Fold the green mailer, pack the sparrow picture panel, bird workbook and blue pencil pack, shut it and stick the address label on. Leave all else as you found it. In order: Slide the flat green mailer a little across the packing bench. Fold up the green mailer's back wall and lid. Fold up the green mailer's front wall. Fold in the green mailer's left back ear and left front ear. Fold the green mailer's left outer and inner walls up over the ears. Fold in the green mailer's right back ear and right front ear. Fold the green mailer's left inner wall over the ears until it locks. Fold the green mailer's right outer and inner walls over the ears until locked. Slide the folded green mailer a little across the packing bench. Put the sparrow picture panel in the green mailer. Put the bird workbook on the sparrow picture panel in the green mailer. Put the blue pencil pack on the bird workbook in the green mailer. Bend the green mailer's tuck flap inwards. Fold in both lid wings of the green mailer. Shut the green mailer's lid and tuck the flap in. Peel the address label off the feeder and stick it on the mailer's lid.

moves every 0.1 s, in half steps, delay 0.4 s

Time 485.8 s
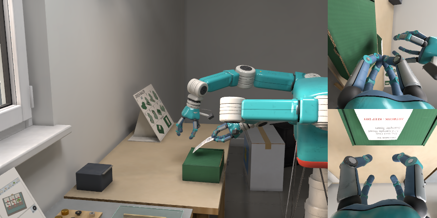C513 R523627690477597505417483446062t500462623i537500623m500538623r462500623e594569729 L555628682413545520453437438000t500506622i507500622m500494623r494500623e562583614

R513540498 L505530498502500508500m498517489
R521568496 L505522498500500500500m498517489
R518568496 L501516498497500485500m498517489r525500481
R511556497 L498512499495500476500m498517490
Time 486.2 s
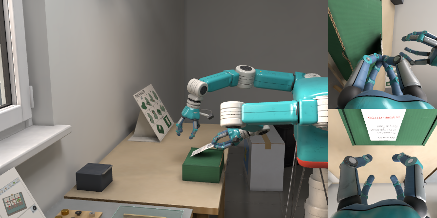C513 R522627690477597505417483446062t500462623i537500623m500538623r462500623e594569729 L555637682411542520456436437000t500506622i507500622m500494623r494500623e563589616

R505542498 L500504500495500484500m498516490
R504532500e499512497 Lm498516490
R503522499 Lm498517489
R501514498 L503496499m498517490
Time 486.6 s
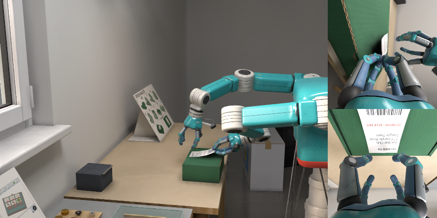C513 R525639689477597505417483446062t500462623i537500623m500538623r462500623e594575731 L555643682412543520455436438000t500506622i507500622m500494623r494500623e564593616

R501514498 Lm498517489
Rt500500501 Lm498517489
Ri501500501 Lm498517489
Lm498517489
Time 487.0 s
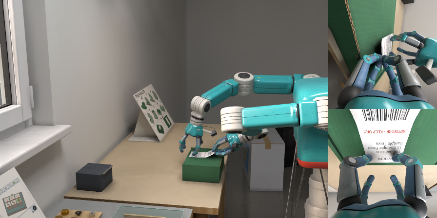C513 R526646689476597505417483446062t500462623i537500623m500538623r462500623e594578730 L555644682415550519450438439000t500506622i507500622m500494623r494500623e563593614

Ri502500501 Lt500492495i492500495m499511493r517500488
Lt500498499i498500499m500503499r504500498
Rt500500501 Lt500501500i501500500m500499500r499500500
Lt500502500i502500500m500498500r498500500
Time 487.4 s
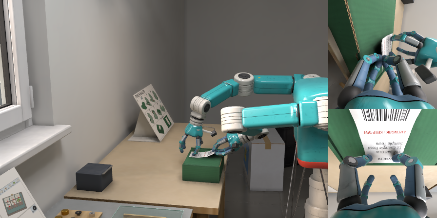C513 R526646689477597505417483446062t500462623i537500623m500538623r462500623e593578730 L555644682415550519450438439000t500506622i507500622m500494623r494500623e563593614

Lt500503500i503500500m500496500r497500500
Lt500505500i505500500m500493500r494500499
Ri503500501 Lt500507500i509500500m500489500r491500499
Rt500499501 Li507500500m500489500
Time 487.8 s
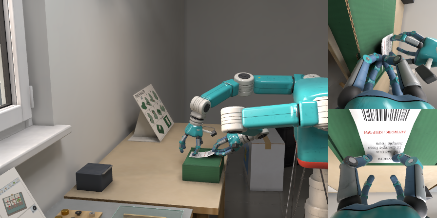C513 R526646689477597505417484446062t500462623i537500623m500538623r462500623e593578730 L555644682415550519450438439001t500507623i509500623m500493623r492500624e563593614

R503514499 Lt500504500i504500500m500489500r496500500
Lm500490502
Lm500491502
L506494501
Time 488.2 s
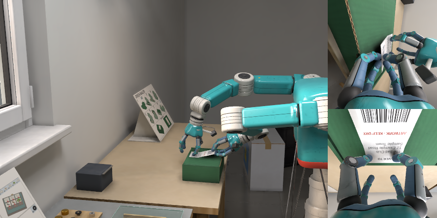C513 R526646689477597506417484446062t500463623i537500623m500538623r462500623e593578730 L555644682415550518451438439009t500512623i513500623m500490622r488500623e563593614

L509490500
Rt500497501 L516492500m500496501
Ri502500502 L526494499501502498500i499500501
L538494494i497500499m500503500
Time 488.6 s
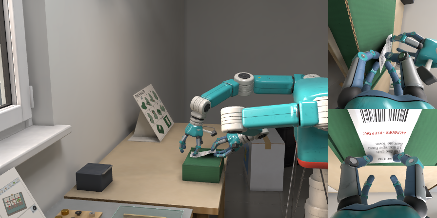C513 R526646689477597505417484446061t500464623i538500623m500538623r462500623e593578730 L555644682415550518451438439020t500516623i517500623m500482622r483500623e563593614

Rt500497501 L552488490499500497500i495500498m500505499
L562476492499500490500i498500499e509476528
R500510500 L567468487496500482500m500504500e507446532
R500498500 L548460472494500478500i501500500m500502500e498430508
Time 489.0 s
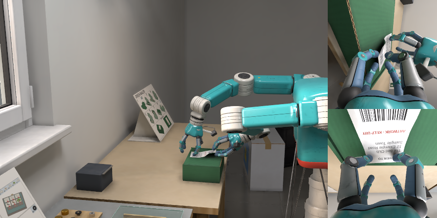C513 R526646689478597505417484446061t500463623i538500623m500538623r462500623e593578730 L557643682415550519450438439025t500516623i520500625m500477624r483500623e563593615

R502490501500500500500 L526460455494498474500e488422477
R508488498498500492500i501500500 L511458432494498469500e481408443
R526488494496500482500t500501499i499500499e498498495 L504460412494500469500e480404413
R555494488496500475500t500502499e501502507 L491464389494500469500e482426370
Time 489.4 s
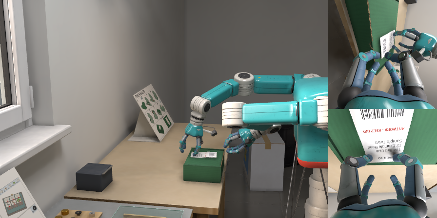C513 R526646689477597505418483446062t500463623i538500623m500538623r462500623e594578730 L571639679419556519446441440021t500516623i516500623m500482623r483500623e565588620

R572498483496500475500i499500499e503500520 L485470393493498471500
R561502486497500485500 L492482438
R543508492 L499492481498500496500
R522522498 L502498501
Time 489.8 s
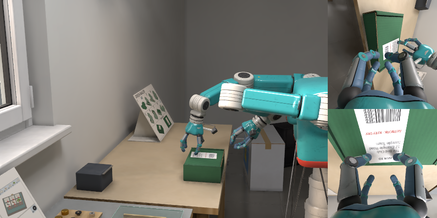C513 R529645689484599503416488446064t500460624i539500624m500538623r462500623e594577730 L574631665433572516434451442020t500516623i517500623m500483623r483500623e561569608

R505526498
R502514497
R503508499
R503500499
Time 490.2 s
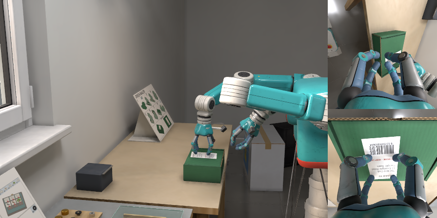C513 R542646686496600501416497446062t500462623i538500623m500538623r462500623e594577735 L572627650443581513429458444020t500516623i517500623m500483623r483500623e560562589

R508492498
R528484495
R539486492500500500500
R526508494
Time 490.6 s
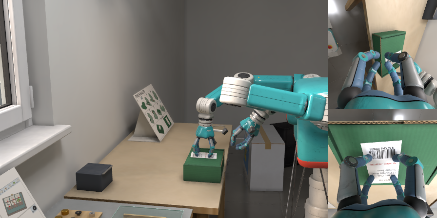C513 R542648685496600501416497446062t500462623i537500623m500537623r462500623e594578735 L572627650443581513429458444020t500516623i517500623m500483623r483500623e560562589

R508524498
hold
R502508501
R502500501
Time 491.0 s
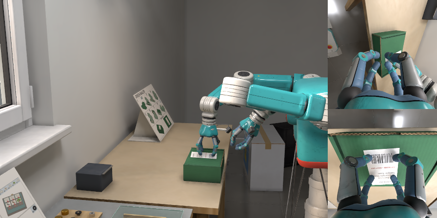C513 R547647684496600501416497447062t500462623i538500623m500538623r462500623e595576737 L572627650443581513429458444020t500516623i517500623m500483623r483500623e560562589

R504482500
R514452496e502464504
R525430493
R531432502502500505500
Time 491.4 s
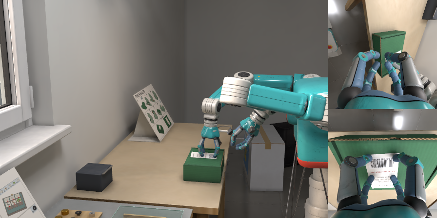C513 R548648684496600501416497447062t500462623i538500623m500537623r462500623e595578738 L572627650442581513429458444020t500516623i517500623m500483623r483500623e560562589

R536442514501500510500
R541448530502500513500
R548452546504500514500
R553456560505500516500
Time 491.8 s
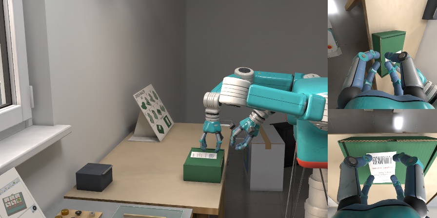C513 R551640683496600501416497447062t500462623i538500623m500538623r462500623e596571739 L572627650443581513429458444020t500516623i517500623m500483623r483500623e560563589

R559462575505500516500
R562470590503500515500e566466590
R559478586502500513500e569470581
R536488550503500506500e540488543
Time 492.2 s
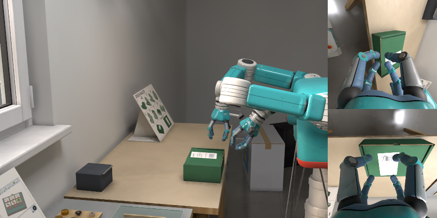C513 R559629690487599503416490446062t500462623i538500623m500538623r462500623e601562750 L572627650443581513429458444020t500516623i517500623m500483623r483500623e560563589

hold
hold
hold
R518498538499504497500t500494500i506500500m500506500r494500500
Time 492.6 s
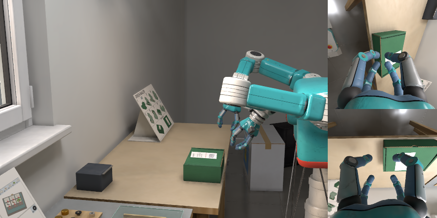C513 R572622708475597505418482446062t500462623i538500623m500538623r462500623e615554769 L572627650443581513429458444020t500516623i517500623m500483623r483500623e560562589

R534496574496508495500t500488500i512500500m500512500r488500500
R539498589496510495500i511500500
R538498586496510495500
R539498584497510494500e582500554
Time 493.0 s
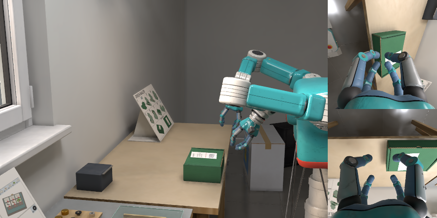C513 R573622709475597506418482446062t500462623i538500623m500538623r462500623e616554770 L572627650443581513429458444020t500516623i517500623m500483623r483500623e560563589

R538498586498510495500e584498546
R538498586498510495500e586502539
R535498580496510495500e580504529
R521496549498506496500e548500516
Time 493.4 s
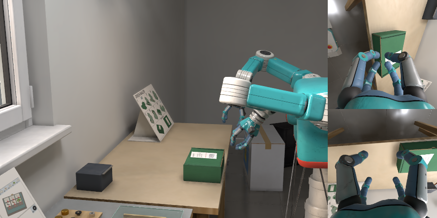C513 R581622727478598504414483452084t500451623i549500623m500548623r452500623e631555784 L572627650443581513429458444020t500516623i517500623m500483623r483500623e560563589

R507496516e513502505
hold
hold
R503498499
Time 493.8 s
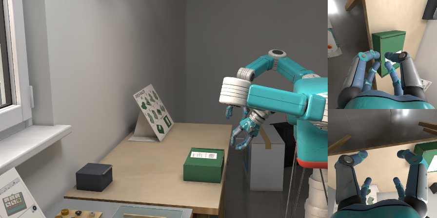C513 R589622746482598503410485459086t500450623i549500623m500549623r451500623e650555792 L572627650443581513429458444020t500516623i517500623m500483623r483500623e560563589

hold
hold
hold
hold
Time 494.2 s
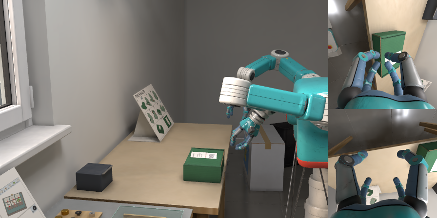C513 R590622748483599503409486460086t500450623i550500623m500549623r451500623e652556793 L572627650443581513429458444020t500516623i517500623m500483623r483500623e560562589

hold
hold
hold
hold
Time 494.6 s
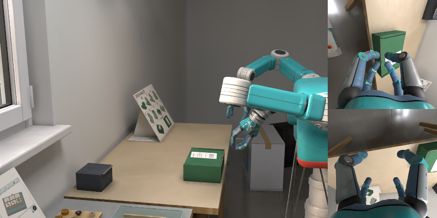C513 R590622747483599503409486460086t500450623i550500623m500549623r451500623e652556793 L572627650443581513429458444020t500516623i517500623m500483623r483500623e560562589

hold
hold
hold
hold
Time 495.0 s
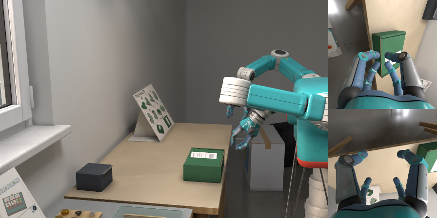C513 R590622747483599503409486460086t500450623i550500623m500549623r451500623e652556793 L572627650443581513429458444020t500516623i517500623m500483623r483500623e560562589

done
